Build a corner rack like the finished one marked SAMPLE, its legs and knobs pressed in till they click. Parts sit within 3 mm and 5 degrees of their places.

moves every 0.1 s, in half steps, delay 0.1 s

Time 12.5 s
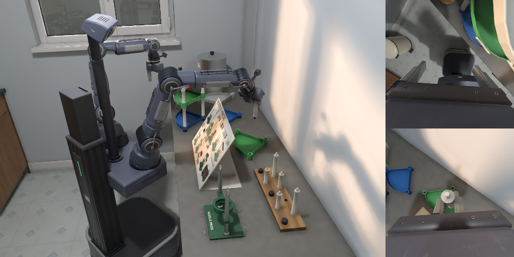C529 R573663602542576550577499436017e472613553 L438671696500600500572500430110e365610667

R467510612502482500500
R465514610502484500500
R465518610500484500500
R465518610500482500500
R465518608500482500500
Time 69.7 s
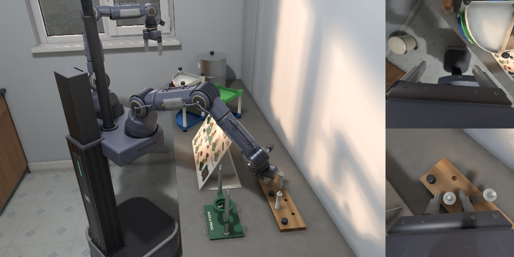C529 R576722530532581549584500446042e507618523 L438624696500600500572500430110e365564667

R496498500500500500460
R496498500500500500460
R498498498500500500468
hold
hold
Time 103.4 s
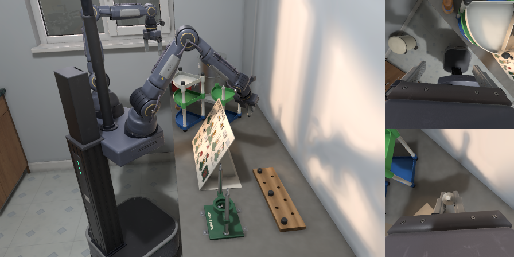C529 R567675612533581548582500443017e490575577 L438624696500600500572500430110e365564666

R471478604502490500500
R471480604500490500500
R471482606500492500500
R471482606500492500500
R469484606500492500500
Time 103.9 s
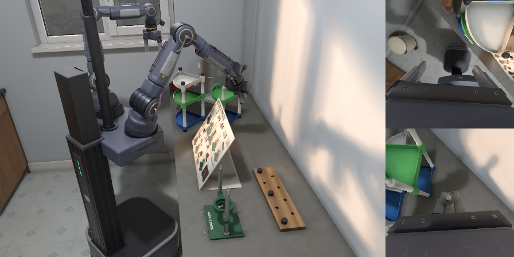C529 R560671641529581550587500450017e485574588 L438624696500600500572500430110e365564666

R469486604502492500500
R469486604502492500500e481514562
R469488606500492500500
R469490608500490498500
R469492606502490498500
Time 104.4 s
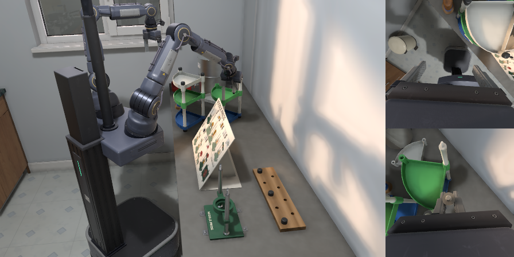C529 R552668669525582552590501457017e480577604 L438624696500600500572500430110e365563666

R465494606502490500500
R465496604500492500500
R465498602500490500500
R465500604502488500500e485548562
R465504600502490500500e487552560
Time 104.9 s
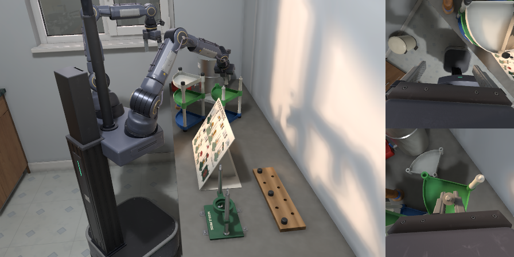C529 R544667698520582554594500465017e476586619 L438624696500600500572500430110e365563666

R461508602502488498500
R459510599502488498500
R459514591500488500500
R467514568500490500500
R475514548502492500500
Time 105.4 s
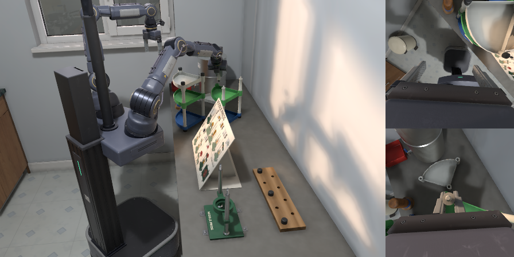C529 R534670724514581556597500475017e474600634 L438624696500600500572500430110e365563666

R486506522
R496500504
hold
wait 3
R500498496
R502498494
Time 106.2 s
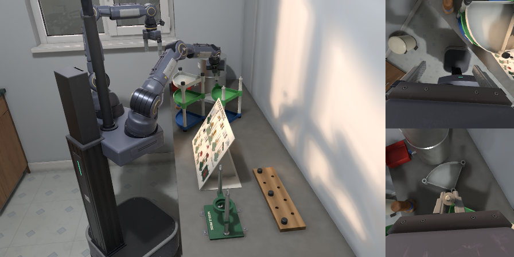C529 R532672728513581557598500478017e474605637 L438624696500600500572500430110e365563666

hold
hold
hold
R500514498
R500528500
R500534500
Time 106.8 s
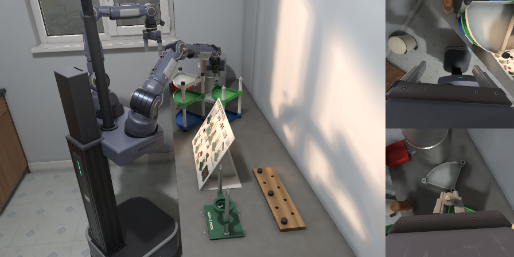C529 R532673728513581557598500478017e475606637 L437624696500600500572500430110e365563666

R500528498
R500524496
R498524498
R498524498
R498532498
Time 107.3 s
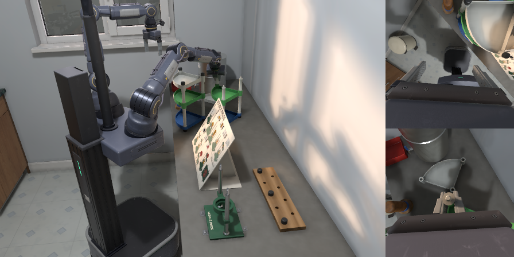C529 R532679728513580558598500478017e476608637 L437624696500600500572500430110e365563666

R498536498
R498538498
hold
R498536498
R498524498
R498508498
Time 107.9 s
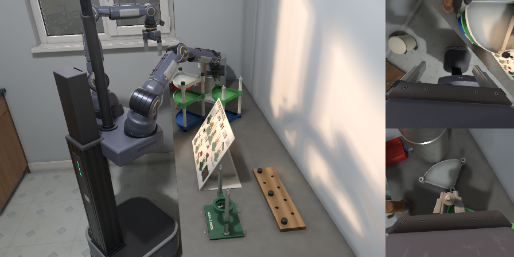C529 R532679728514580558597500478017e476609638 L437624696500600500572500430110e365563667

R498500498
R498494498
Re494504506
hold
hold
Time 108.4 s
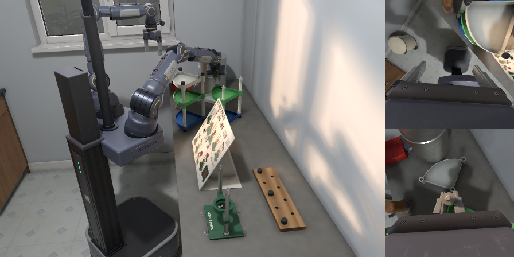C529 R532679728513581558598501478017e475609638 L438624696500600500572500430110e365564666

hold
hold
R498500498
R498502498498500500519
hold
hold
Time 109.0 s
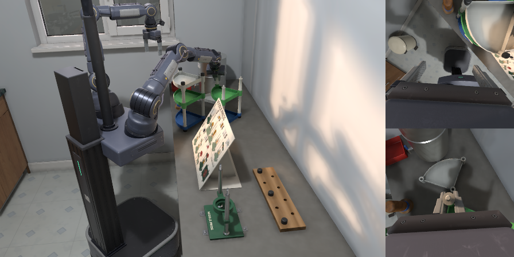C529 R532679728513581557598500478017e475609638 L438624696500600500572500430110e365564666

hold
hold
hold
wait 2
R496474480
R492448462
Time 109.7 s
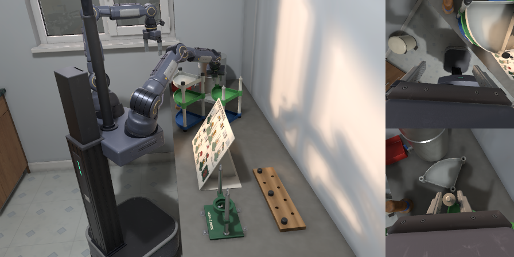C529 R532679728513581557598500478036e475609638 L438624696500600500572500430110e365564666

R489432450
R489436450500502500504
R493452460500506500500
R500470474500512502500
R506480476500520504500
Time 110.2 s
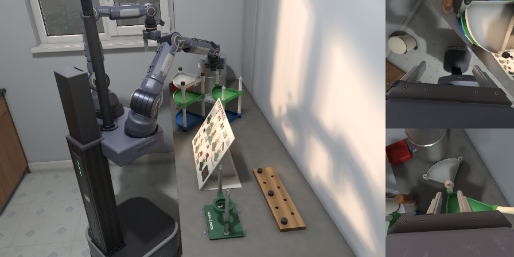C529 R530665717514581557597500475036e470593630 L437624696500600500572500430110e365564666

R510480472500528504500
R514478466498536504500
R516478462498538506500
R519478460498538506500
R523478458498540506500
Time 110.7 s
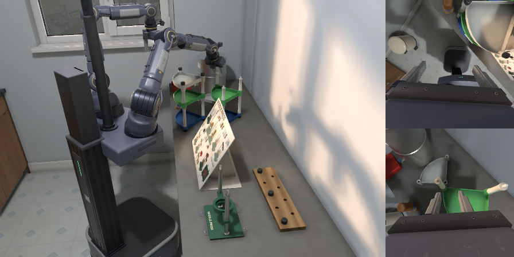C529 R534660710526582550585504448040e463589629 L437624696500600500572500430110e365564666

R523478456498540508500e472500510
R523480454500538508500e478502508
R523478454500538508500
R521480456498536510500
R518482464498528508500
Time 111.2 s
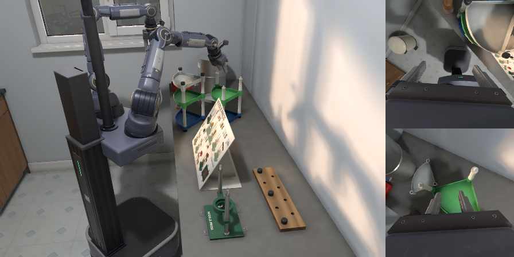C529 R540654698536585538562509422040e457588630 L437624696500600500572500430110e365564666

R514488472500520506500
R508492484500512504500
R502496492
hold
hold
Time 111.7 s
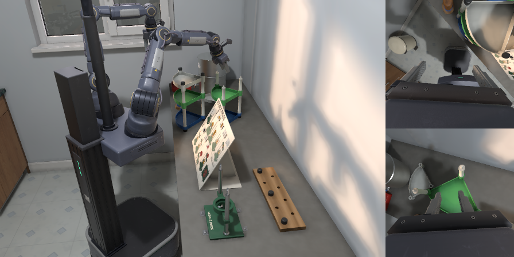C529 R542652694537587533550511414040e457588630 L438624696500600500572500430110e365564666

B502502504
B510509514
B520520528
B529530542
B535538554
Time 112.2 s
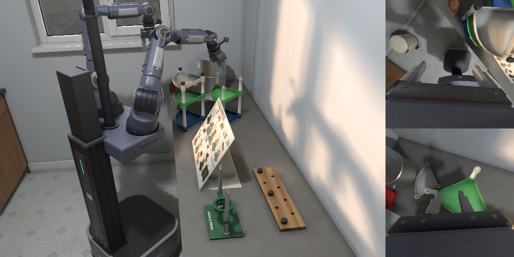C529 R537652709535587536555512418040e455588639 L432624705500600500575501434110e362564671

B539542560
B541545564
B540543562
B537540558
B531533547
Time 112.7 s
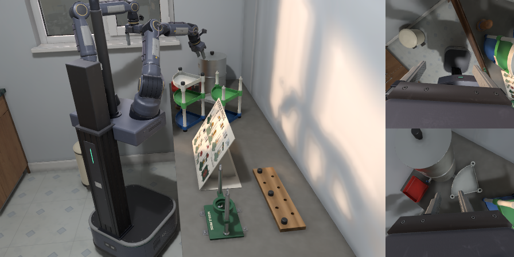C529 R504652769526587542572511432040e441588680 L402624742500600500588500453110e343564691

B522523533
B513513519
hold
hold
hold
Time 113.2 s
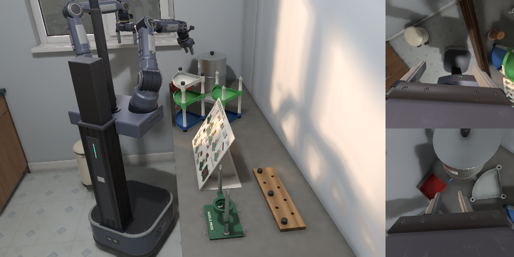C529 R488652789523587544578511438040e430587699 L389624754500600500592500460110e331564700

hold
hold
hold
hold
hold
R509510488497510501500
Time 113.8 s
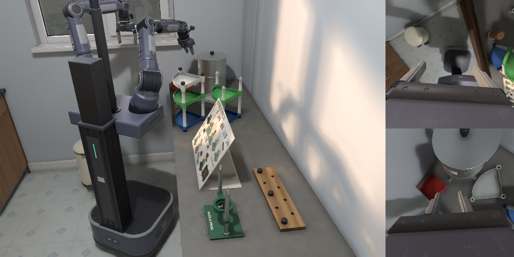C529 R488652789523587544578511438040e431588699 L389624754500600500592500460110e332564700

R518524481495520502500
R526536471492528504500
R529542466492534505500
R533546463492536505500
R533546463492536504500
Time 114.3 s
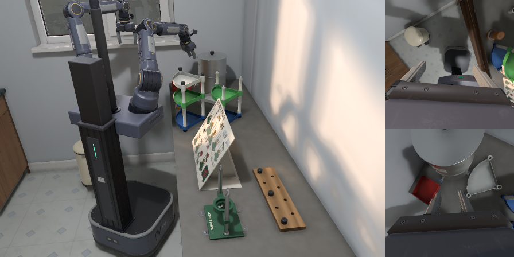C529 R493659784528590535564510424040e429592702 L389624754500600500592500460110e332564700

R536548460492538504500
R533548461493536506500
R533548463493536506500
R533550461493538506500
R531550462494536504500e510542525
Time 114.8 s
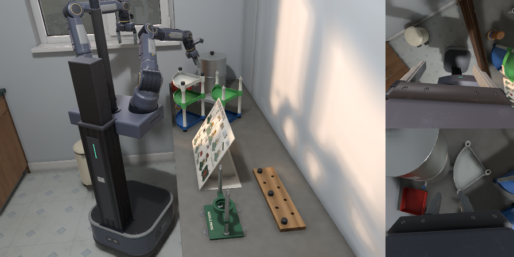C529 R502672774533593518535506406040e431600708 L389624754500600500592500460110e332564700

R533548461496536505500e513542524
R533550463496538505500
R533552463496538505500
R529554466498536506500
R530554464498536506500
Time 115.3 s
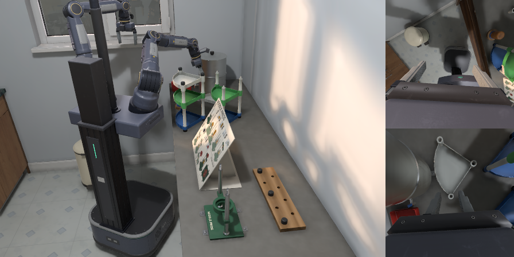C529 R511686765532595503501503400040e435610714 L389624754500600500592500460110e332563700

R528552465499536504500
R527554467499538504500
R526556469499538504500
R526556471500538504500
R525554473501536503500
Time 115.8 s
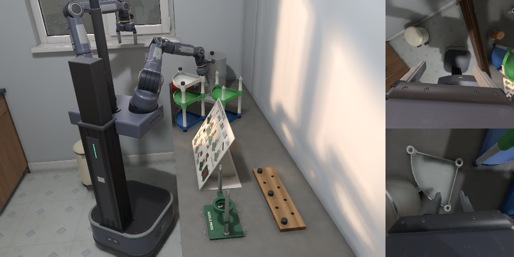C529 R518701757527596491467500406040e443620717 L389624754500600500592500460110e332563700

R522552474501534503500
R516542480501528503500
R512530485502520501500e516532504
R505516491500510500500
hold
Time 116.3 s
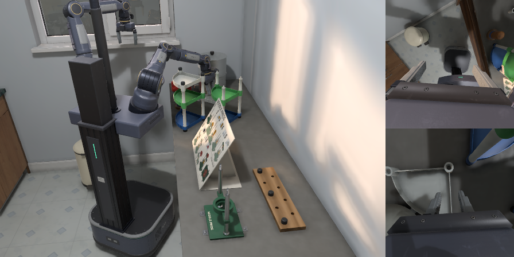C529 R524713751521597485442500419040e450630719 L389624754500600500592500460110e332563700

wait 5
R498498499
hold
R499498497
hold
R499502497
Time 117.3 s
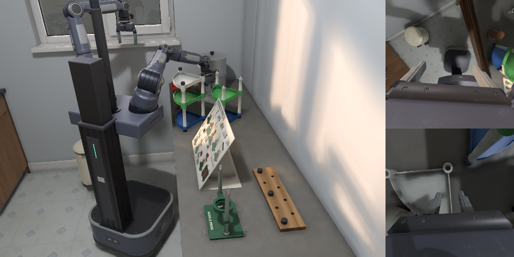C529 R524714751521597484441500419040e450631719 L389624754500600500592500460110e332563700

R501520496
R505542493
R507558492
R507558494
R507550494
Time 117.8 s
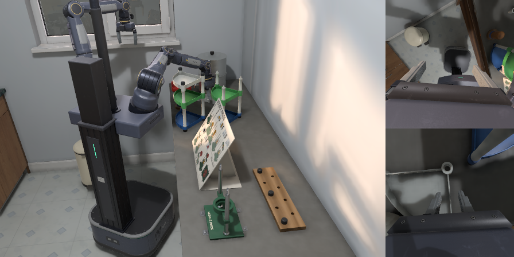C529 R525723750521597484441499419040e452635719 L389624754500600500592500460110e332563700

R504536495
R501518496
hold
hold
R498502499500500500460
hold
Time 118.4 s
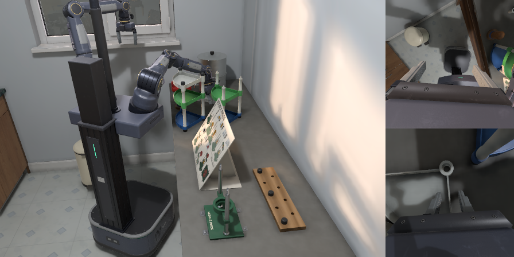C529 R526730749521597484441500419040e454640719 L389624754500600500592500460110e332563700

hold
hold
hold
hold
hold
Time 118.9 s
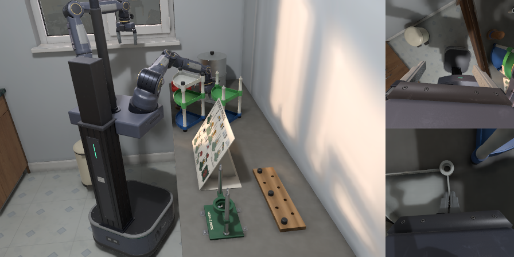C529 R525730749521596484441500419002e454640719 L389624754500600500592500460110e332563700

hold
R502476494
R504448489
R506420483e486448497
R506406479502498501500e481438493
R508394479501492503500e489432490
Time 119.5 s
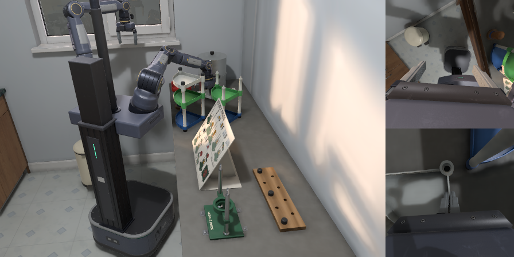C529 R526718747521597485441500419002e453633719 L389624754500600500592500460110e332564700

R509392482502486505500
R511388483504480506500
R511388483506474507500
R511388481504474508500
R514388480504474508500e516436468
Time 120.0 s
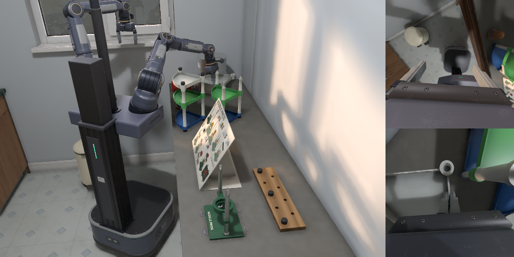C529 R529690743518598491456500410002e452612713 L389624754500600500592500460110e332564700

R515386476504474508500e518440464
R515390469504474508500e520444463
R518394464502476507500
R520396456502474507500
R524404445500470504500
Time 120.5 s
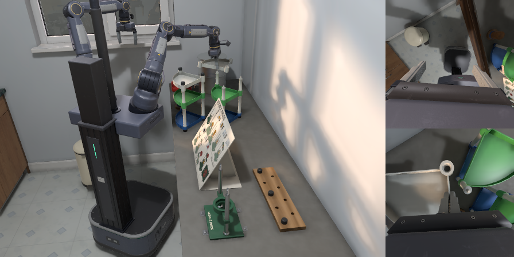C529 R533661735512599497478500402002e456596703 L389624754500600500592500460110e332564700

R529412434501466503500
R531432426500464500500
R533452423501462498500
R532476424501462496500e513470460
R529494426500462494500
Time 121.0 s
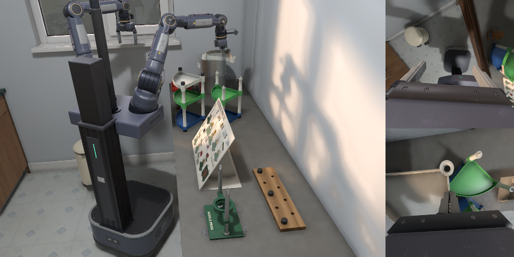C529 R542643717511599502511500401002e462583689 L389624754500600500592500460110e332564700

R527508433500462494500
R525514437503462492500
R525520439503462492500
R523524442503462492500
R522526446505462493500
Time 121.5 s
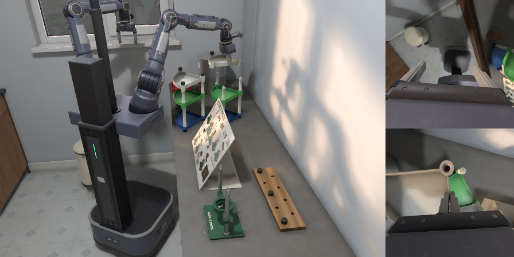C529 R549647700516598508545500411002e464576678 L390624754500600500592500460110e332564700

R521528448505462493500
R519530449505462493500
R516530457507466494500
R511524464506472496500
R507514475503480497500
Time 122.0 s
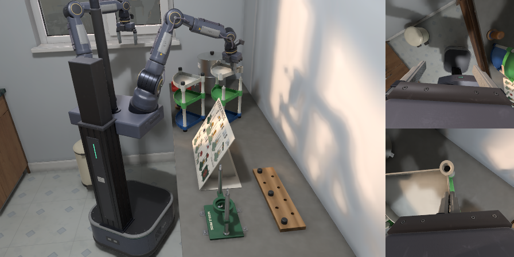C529 R555655688517597518572500430002e471572666 L390624754500600500592500460110e332564700

R502504488
hold
hold
hold
R499512497e505506510
R499524497502500501500e509508512
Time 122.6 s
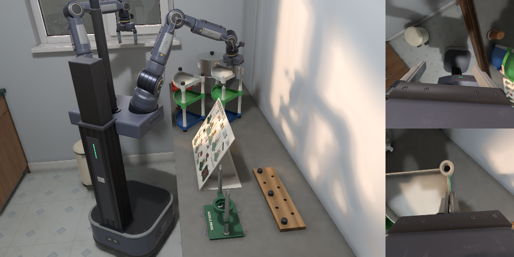C529 R556657686517597519576500435002e473572663 L390624754500600500592500460110e332564700

R499526497e509508510
R496518499
R496516499
R496516499
hold
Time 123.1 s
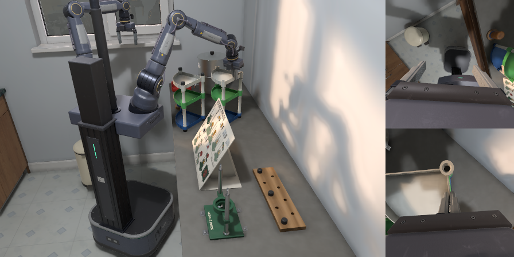C529 R556663685517597520576500435002e475574665 L390624754500600500592500460110e332564700

hold
R498500499
hold
R498500499500500500532
hold
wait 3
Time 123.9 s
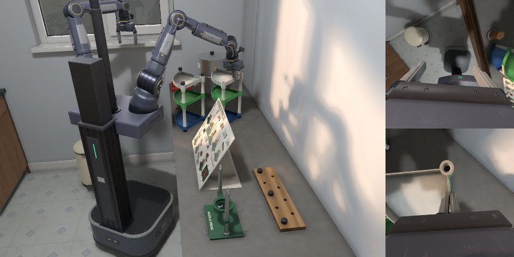C529 R556664685517597520576500435007e475574666 L390624754500600500592500460110e332564700

hold
hold
hold
R495470496
R492442493
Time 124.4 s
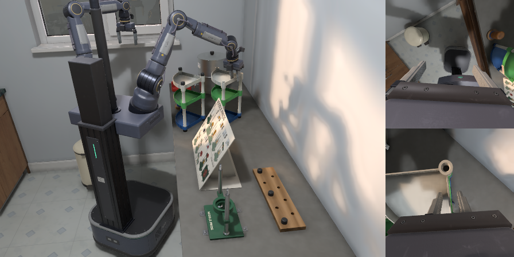C529 R556664685517597520576500435034e475574666 L390624754500600500592500460110e332564700

R491430490
R492440493
R495464496
hold
hold
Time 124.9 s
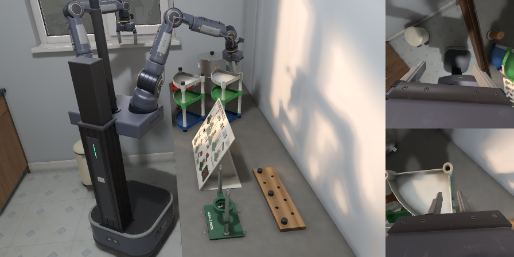C529 R554650684517597520576500435034e471570661 L389624754500600500592500460110e332564700

hold
B499499499
R499498497 B494495492
B485486480
B475477466
B465468453
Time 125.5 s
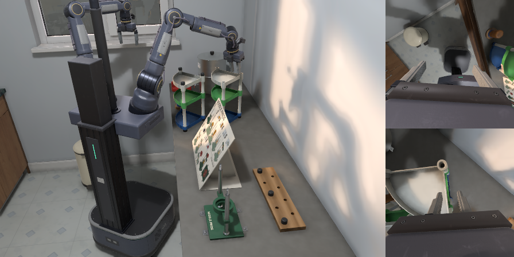C529 R556650677518597519574500433034e472570655 L393625751500600499591500458110e334564698

B458464445
B455461440
B455461440
B456462441
B461467449
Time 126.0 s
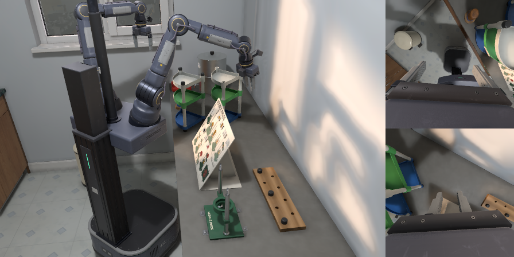C529 R568650614521597516560500420034e481570610 L422624719500600500580500441110e354564679

B470473460
B481482473
B492492488
hold
hold
